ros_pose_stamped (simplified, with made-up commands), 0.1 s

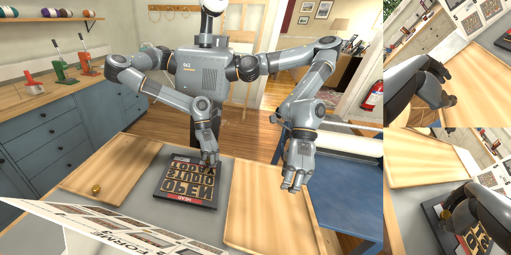R 431 128 47, -5 -5 -100, 80 59 -7, 27, tips 16 25 124, 26 69 124, 6 68 124, -14 42 56. L 513 387 113, 0 0 -100, -100 1 0, 39, tips 16 -18 124, 26 -74 125, 6 -74 125, -13 -40 66. Base. Camera 945 201 538, -80 -23 -55, -29 96 2
right_pose: {position: {x: 0.4308, y: 0.1284, z: 0.0466}, orientation: {x: -0.450, y: -0.892, z: 0.034, w: 0.013}}
right_gripper: {position: 0.0269}
right_thumb: {thumb_x: 0.0162, thumb_y: 0.0249, thumb_z: 0.1236}
right_index: {index_x: 0.0255, index_y: 0.0687, index_z: 0.1242}
right_middle: {middle_x: 0.0056, middle_y: 0.0680, middle_z: 0.1245}
right_ring: {ring_x: -0.0135, ring_y: 0.0425, ring_z: 0.0565}
left_pose: {position: {x: 0.5133, y: 0.3874, z: 0.1134}, orientation: {x: -0.702, y: 0.712, z: 0.001, w: 0.002}}
left_gripper: {position: 0.0394}
left_thumb: {thumb_x: 0.0164, thumb_y: -0.0185, thumb_z: 0.1237}
left_index: {index_x: 0.0260, index_y: -0.0742, index_z: 0.1250}
left_middle: {middle_x: 0.0056, middle_y: -0.0745, middle_z: 0.1246}
left_ring: {ring_x: -0.0131, ring_y: -0.0399, ring_z: 0.0665}
base: {forward: 0.0000, left: 0.0000, turn_left: 0.000}

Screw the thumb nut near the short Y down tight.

right_pose: {position: {x: 0.4315, y: 0.1269, z: 0.0465}, orientation: {x: -0.246, y: -0.968, z: 0.036, w: 0.010}}
right_gripper: {position: 0.0352}
right_thumb: {thumb_x: 0.0163, thumb_y: 0.0201, thumb_z: 0.1236}
right_index: {index_x: 0.0253, index_y: 0.0714, index_z: 0.1244}
right_middle: {middle_x: 0.0056, middle_y: 0.0715, middle_z: 0.1243}
right_ring: {ring_x: -0.0135, ring_y: 0.0395, ring_z: 0.0625}
left_pose: {position: {x: 0.5135, y: 0.3877, z: 0.1134}, orientation: {x: -0.702, y: 0.712, z: 0.001, w: 0.002}}
left_gripper: {position: 0.0391}
left_thumb: {thumb_x: 0.0165, thumb_y: -0.0186, thumb_z: 0.1237}
left_index: {index_x: 0.0257, index_y: -0.0739, index_z: 0.1250}
left_middle: {middle_x: 0.0056, middle_y: -0.0743, middle_z: 0.1246}
left_ring: {ring_x: -0.0133, ring_y: -0.0399, ring_z: 0.0661}
base: {forward: -0.0001, left: 0.0000, turn_left: 0.000}
